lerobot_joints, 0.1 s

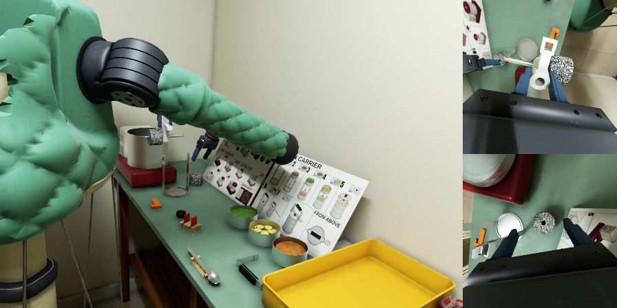R joints 58 39 -67 90 -97 73 -30, 841 -141 980, 1 42 -91, 95 -27 -12, 91. L joints 83 25 -84 116 -95 95 -47, 622 -61 1170, 0 0 -100, -67 74 0, 34. Torso joints 850. Base. Camera -616 -658 1442, 93 23 -27, 26 -96 7
{"right_j1.pos": 58.3, "right_j2.pos": 39.3, "right_j3.pos": -67.0, "right_j4.pos": 90.0, "right_j5.pos": -96.8, "right_j6.pos": 73.3, "right_j7.pos": -29.6, "right_grip.pos": 83, "left_j1.pos": 82.9, "left_j2.pos": 25.1, "left_j3.pos": -84.1, "left_j4.pos": 116.1, "left_j5.pos": -95.4, "left_j6.pos": 95.4, "left_j7.pos": -47.4, "left_grip.pos": 31, "t1.pos": 850.3, "forward.pos": 0.0, "left.pos": 0.0, "turn_left.pos": 0.0}

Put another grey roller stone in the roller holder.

{"right_j1.pos": 59.0, "right_j2.pos": 37.8, "right_j3.pos": -70.7, "right_j4.pos": 88.7, "right_j5.pos": -100.4, "right_j6.pos": 74.4, "right_j7.pos": -44.4, "right_grip.pos": 83, "left_j1.pos": 83.5, "left_j2.pos": 25.2, "left_j3.pos": -84.5, "left_j4.pos": 116.2, "left_j5.pos": -95.0, "left_j6.pos": 94.9, "left_j7.pos": -69.9, "left_grip.pos": 22, "t1.pos": 850.5, "forward.pos": 0.1, "left.pos": 0.0, "turn_left.pos": 0.0}
